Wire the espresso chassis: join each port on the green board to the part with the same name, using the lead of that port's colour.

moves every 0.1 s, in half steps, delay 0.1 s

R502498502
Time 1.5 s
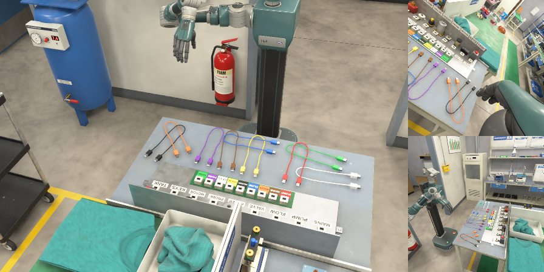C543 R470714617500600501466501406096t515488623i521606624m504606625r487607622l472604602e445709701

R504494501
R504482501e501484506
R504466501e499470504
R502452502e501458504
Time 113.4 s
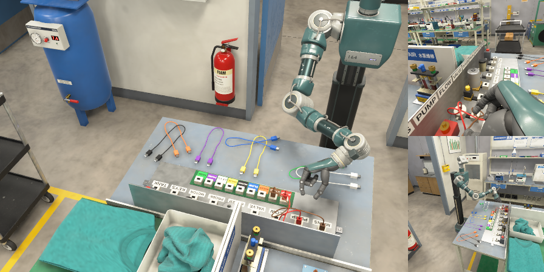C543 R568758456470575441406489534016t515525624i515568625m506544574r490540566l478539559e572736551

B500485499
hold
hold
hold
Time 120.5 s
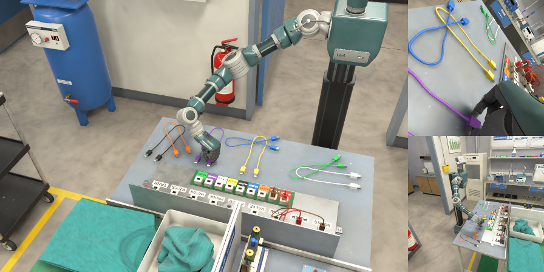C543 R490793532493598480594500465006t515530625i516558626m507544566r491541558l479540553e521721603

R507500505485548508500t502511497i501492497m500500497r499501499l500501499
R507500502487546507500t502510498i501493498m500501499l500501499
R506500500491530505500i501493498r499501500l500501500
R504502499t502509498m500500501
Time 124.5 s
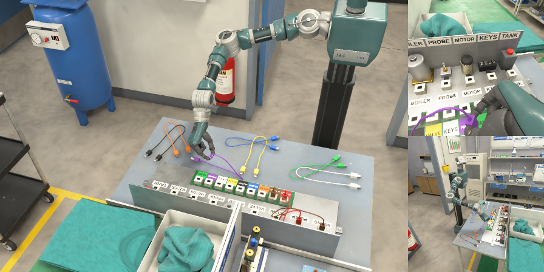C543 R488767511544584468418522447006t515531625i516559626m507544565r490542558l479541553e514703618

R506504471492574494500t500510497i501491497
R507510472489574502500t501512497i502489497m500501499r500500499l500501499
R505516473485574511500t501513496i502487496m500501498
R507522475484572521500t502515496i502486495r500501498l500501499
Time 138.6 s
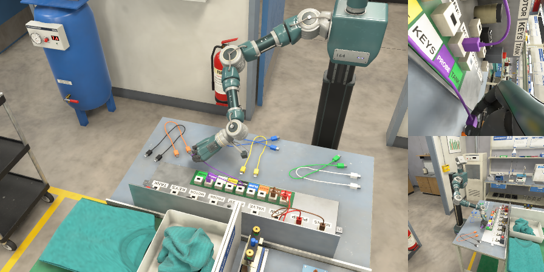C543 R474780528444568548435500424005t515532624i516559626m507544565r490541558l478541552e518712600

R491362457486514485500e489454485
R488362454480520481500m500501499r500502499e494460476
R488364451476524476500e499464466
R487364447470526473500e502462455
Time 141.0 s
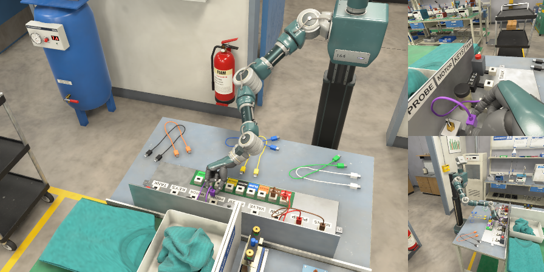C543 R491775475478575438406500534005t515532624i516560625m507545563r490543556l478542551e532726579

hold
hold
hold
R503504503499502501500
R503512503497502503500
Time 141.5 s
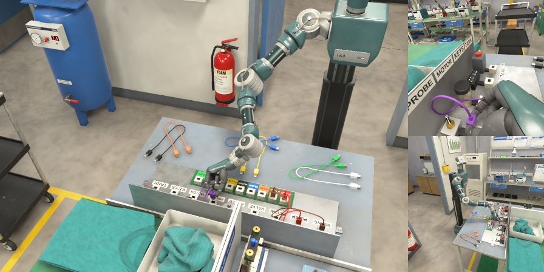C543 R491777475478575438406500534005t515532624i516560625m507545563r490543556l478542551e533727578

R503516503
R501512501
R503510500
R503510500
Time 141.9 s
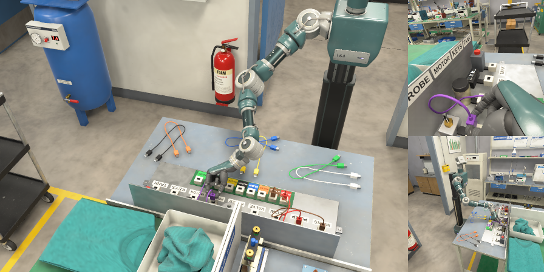C543 R491780475476574437406499534005t515532624i516560625m507545563r490543556l478542551e534729577

R503512503
R503510503
R504506502i502485495
hold
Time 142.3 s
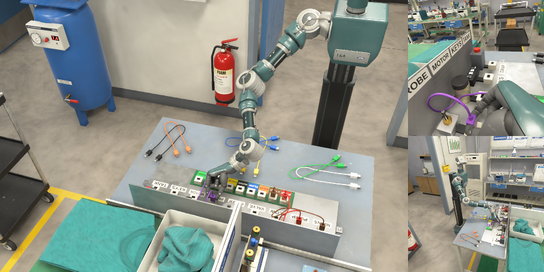C543 R491782475476574437406499534005t516532624i516560625m507545563r490543556l478542551e535730577

hold
hold
R503508500501500501500t502524491i505475489m500500501r500500501l500500501
R504514502503500503500t504536483i508465481
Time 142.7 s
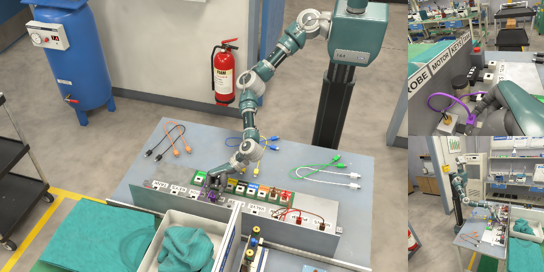C543 R491782475476574437406499534005t516532624i516560625m507545563r490543556l478542551e535730577

R504518502501500504500t504537482i508464480
R504520504m500500499r500500499l500500499
R504524504503500503500
R506526503i508464479
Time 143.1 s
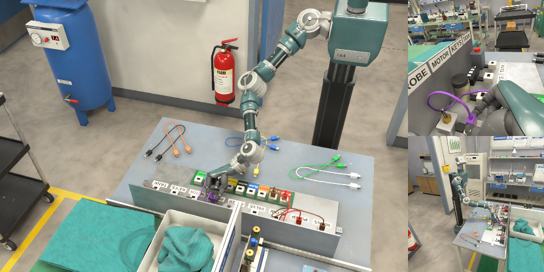C543 R491784475474574437406497534004t516533624i516559625m507545563r490543556l478542551e536731576

R506524503503500503500
R507526505
R506528503504500502500
R506530503
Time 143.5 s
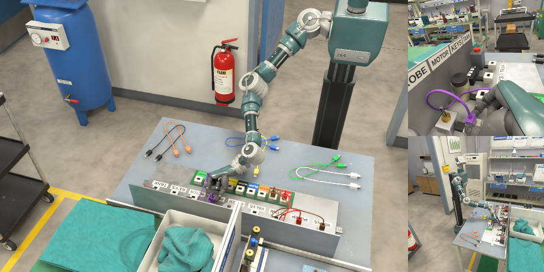C543 R491785475473573437406494534004t518534624i516559625m507545563r490543556l478542551e537731576

R505530506
hold
hold
hold
R504512502
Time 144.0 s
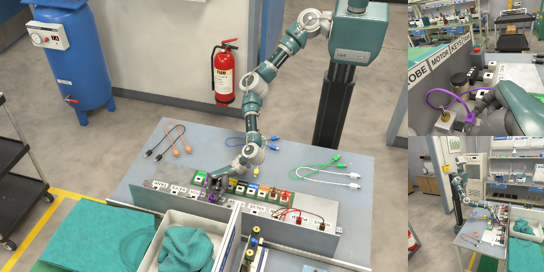C543 R491785475472573437406493534003t519534624i516560625m507545563r490543556l478542551e537732575

R503498500
R503494500
R504490502
hold
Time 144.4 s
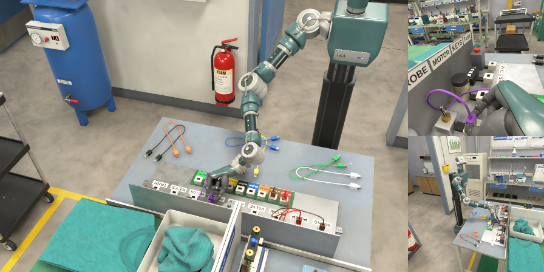C543 R491784475473574439406494534004t517534624i516560625m507545563r490543556l478542551e537731576

R504492502
hold
Rt504536482i508464480
R503496503
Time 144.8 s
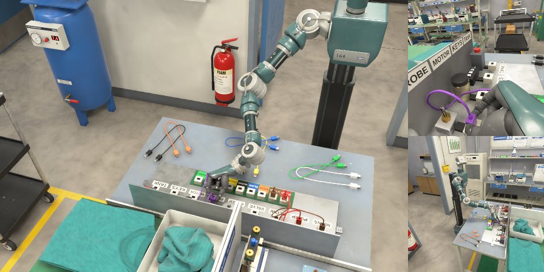C543 R491784475473574439406494534004t517534624i516560625m507545563r490543556l478542551e536731576

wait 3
Rt504532486i507468484
Rt501514495i502486495
Rt500499500i500501500
Rt500499500i500501500
Rt500499500i500501500
Rt500499500i500501500
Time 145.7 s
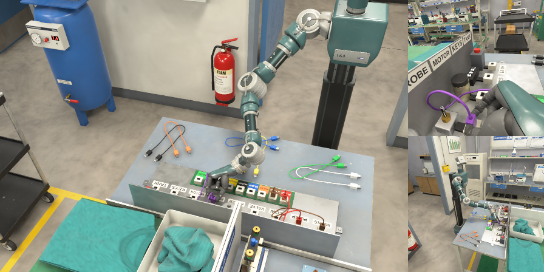C543 R491784475473574439406494534007t517531624i515562626m507545563r490543556l478542551e536731576

Rt500497499i499504499m500500501r500500501
Rt500494500i500506500m500500502r500497503l500499501
Rt499495500i500505500m500499507r500498506l501498505
Rm500499504r500499504l501499504
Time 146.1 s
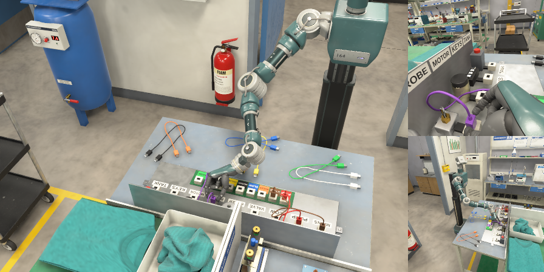C543 R491784475473574439406494534014t516527624i515567625m507545564r490541558l478541551e536731576

Rt499500500m499499507r500500503l501499506
R506492503m499500505r500500502
R505482506m500500505r500500502l500499504
R507470513497500494500m500500502r500500502l500500502
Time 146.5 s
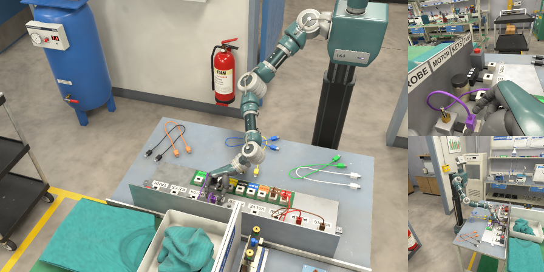C543 R492783475473574439406494534015t515526624i515568626m506543572r490540562l479539558e536731576

R508462517496500490500m500500502r500500502
R510458523505492487500r500500502
R513458523519480488500t500498501i500502500r500500502
R514460525535466487500t500495501i500504500
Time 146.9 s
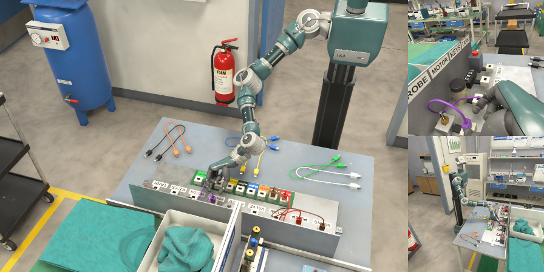C543 R494775479482579441404500529016t515525624i515569626m506543574r490540565l478539559e530728583

R516464523545454484500t500496500
R517468525549444482500
R519472526550440484500e472448502
R521478529549438485500
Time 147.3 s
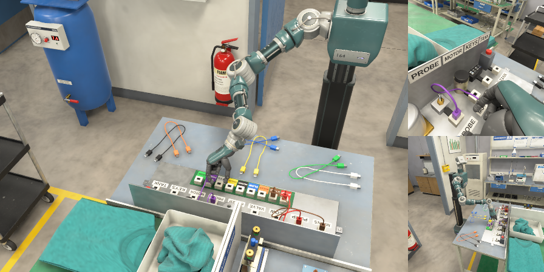C543 R497770484506593464400506499021t515522624i515572626m506544574r490540566l478539559e525721586

R524480529546436485500
R526486531542432483500
R527488529537430485500
R528492531532428487500
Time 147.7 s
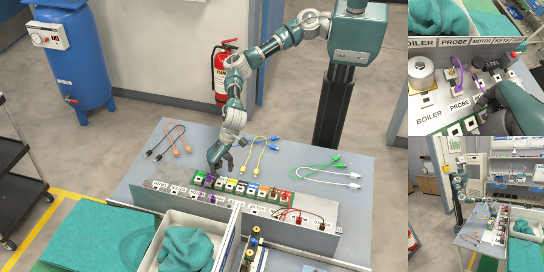C543 R503767493526596506414526455021t515522624i515572626m506544574r490540566l478539559e521712585

R531496531525424488500
R530498532517422489500
R531500534512422489500
R531502537505422490500
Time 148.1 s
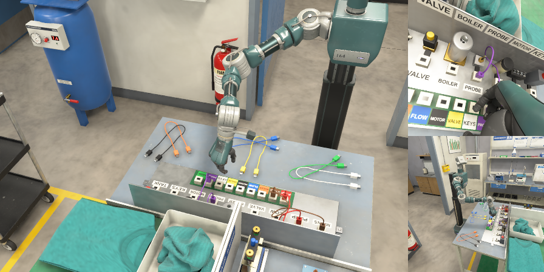C543 R508766499524592530445539426021t515522624i515572626m506544574r490540566l478539559e521711585

R534504537498422491500
R532504538490422492500e488500538
R534508540486422494500e487498542
R531510540480424493500
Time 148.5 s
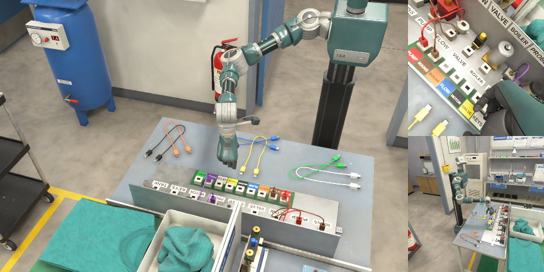C543 R513767506511592538494539408021t515522624i515572626m506544574r490540566l478539559e519711591

R532514538476424495500
R529514538471426494500
R529518538468428497500
R525522539466430499500
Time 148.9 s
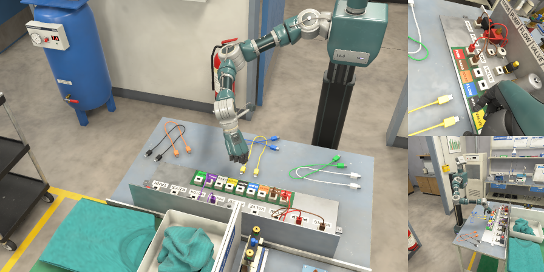C543 R519771514498597523544522413021t515522624i515572626m506544574r490540566l478539559e517711601

R525528537465430500500
R523532534464430503500
R520536528464432506500
R513534520471446507500
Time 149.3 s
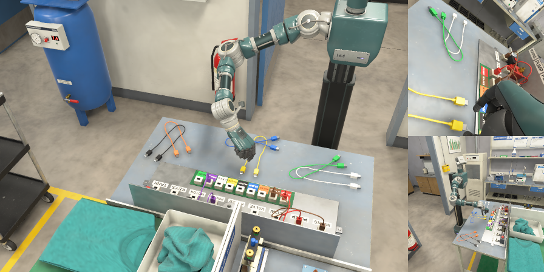C543 R523777520493600496581503441021t515522624i515572626m506544574r490540566l478539559e517713611

R508532515478462506500
R507524507487480504500
R504518504496492501500
hold
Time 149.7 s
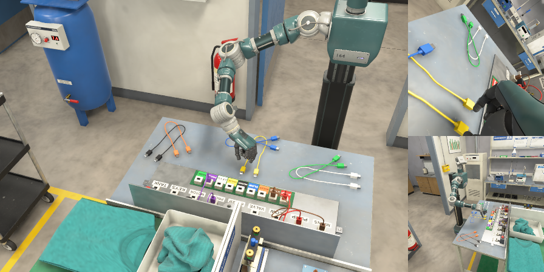C543 R525783521493598481592499462021t515522624i515572626m506544574r490540566l478539559e518716614

hold
R503498500
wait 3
R500516494
R496532490t500501500i500498500
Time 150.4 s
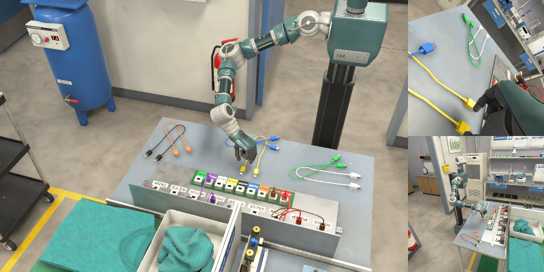C543 R525783521493598481592499462021t515522624i515572626m506544574r490540566l478539559e518717614

R496540490t500506499i500494499m500500499r500500499
R499532496t500502500i500498500m499500500r500500501
R503524500m500500501e503506492
R503516500t500500501i499500500m500500501r500500501
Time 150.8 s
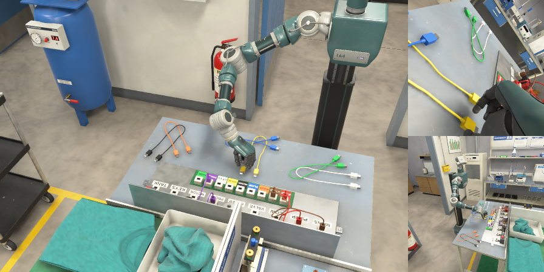C543 R524790519493598481592499462016t515525624i516569625m506543574r490540565l478539559e520721611

R501508501t500502500i500496499m501500500r500500499
R503504500t500501500i500499500r500500499
R501502501
Rt500502500i500499500
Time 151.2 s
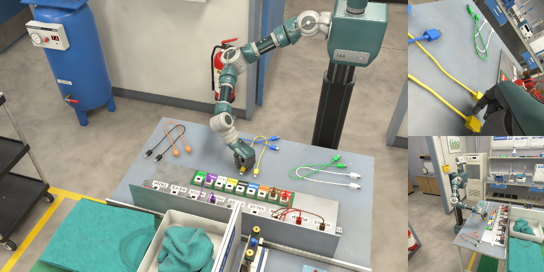C543 R524793520493598481592499462015t515525624i515567625m507543574r490540566l478539559e520721610

Rt500504500i500495500m499500500
Rt500504500
Rt500505500i500496500
Rt500505500i500495500
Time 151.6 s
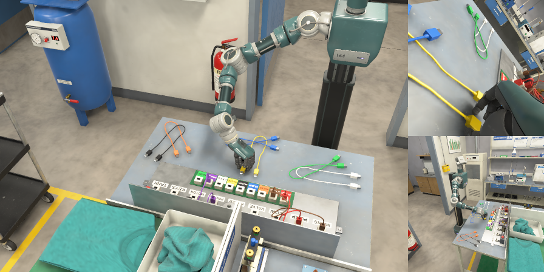C543 R523793519493598481592500462011t515528624i516565625m506543574r490540566l478539559e520721610

Ri500495500
Rt500505500i500495500
Rt500503499i500498499
Rt501508498i501493498m500500499r500500499l501500499
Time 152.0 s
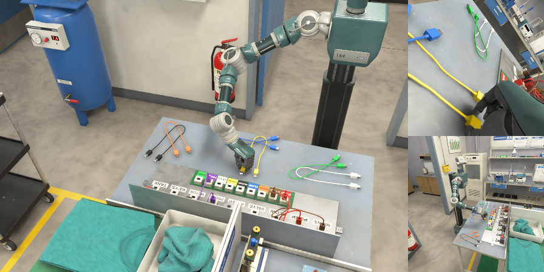C543 R524793520493598481592500462007t515530625i515561626m506543574r490540566l478539559e520721610

Rt501512496i502489496m500500497r500500497l501500497
Rt501514496i502488496
Rt501514496i502487496m500500497r500500497
Rt501512497i501489497m500500497r500500497l500500498
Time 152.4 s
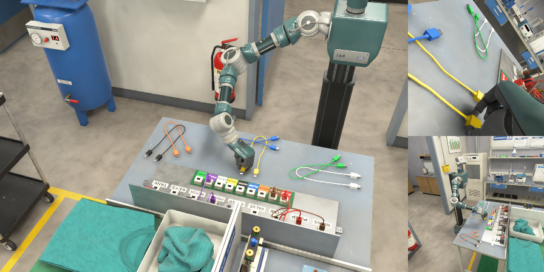C543 R524793519493598481592500462005t515532624i516560625m506544572r490540563l479540557e520721610

Rt501508498i501493498m500500497l500500498
Rt501507498i501495498m500500497r500500497l500500498
Rm500500497r500501498l500501498
Rm500500497
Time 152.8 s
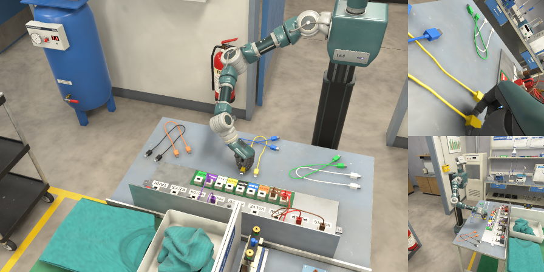C543 R524793519493598481592499462006t515532624i516560625m506544568r491540560l479540554e520721610

R503494500t501506499
R501488501
R494480503499508501500
R483474502497522503500
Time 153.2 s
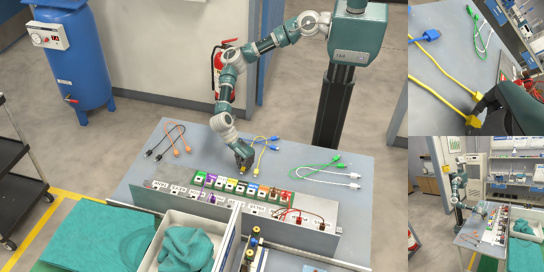C543 R523792519493598481592500462006t515531625i516560625m506544566r491541559l479541553e520721610

R473474503496540501500
R467480503494558503500m500500501r499501500
R464490503496568504500l500500501
R464498503494572505500
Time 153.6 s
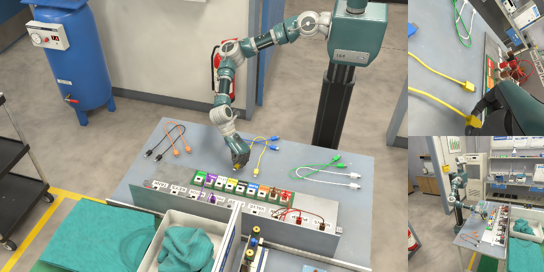C543 R517788520485597482576500435006t515531625i516560625m506544566r490541559l479541553e518716617

R466506501495572507500
R469510501495572507500e502500517
R475514499496562504500t501508498i501493498m500500499l501500499e514528515
R480518499497546503500t501509497i501492498r500501499e518540511
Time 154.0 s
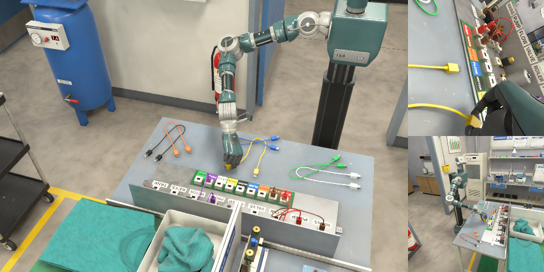C543 R509789520473596490535500406006t515531625i516560625m506544567r490542559l478541554e517712623

R487518501497528503500t501510497i501491497m500501498r500501498l500501498
R493514501500514503500t501508498i501492498m500501498r500501498
R501510501500504506500t501505499i501494499l500500499
R504506502498500515500m500500501r500500501l501499501
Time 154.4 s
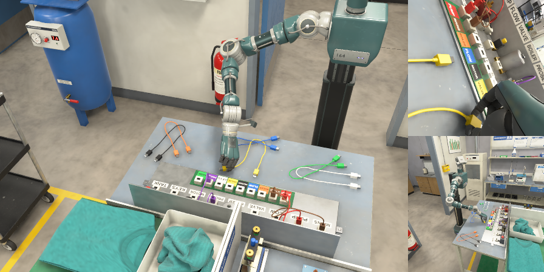C543 R506793520469595494518500402006t515532624i516560626m506545564r490543557l478542552e520719624

R508506503494500529500
R511506503492500542500t501507498
R513508505491500552500r500499501
R511508503489500556500t501508498i501493498
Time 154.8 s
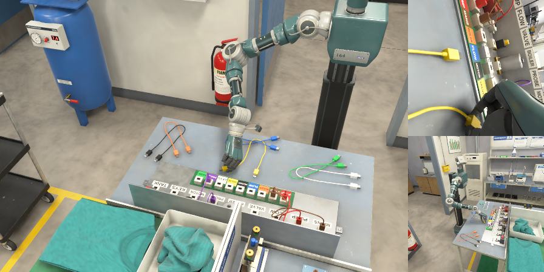C543 R507793520450586490519500402006t515531624i516560626m506545566r490542559l479541553e522723626

R508508503491502552500t501509498i501492497r500500499
R507506502493502539500t501510498i501490497m500500499r500501498l500501499
R504504502496502525500t502511497i501489496m500500498l500501498
R503502503498500513500t502512496r500501498
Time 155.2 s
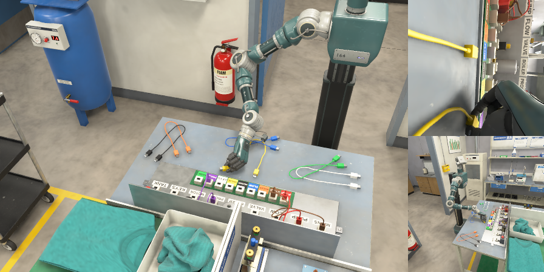C543 R507794520426566485519499402006t514532625i516560626m506545565r490542558l478541553e531736629

Ri502489496m500500498
Rt502511497i502490497
Rt502511497i502488496
R501490501t503516495i503484494
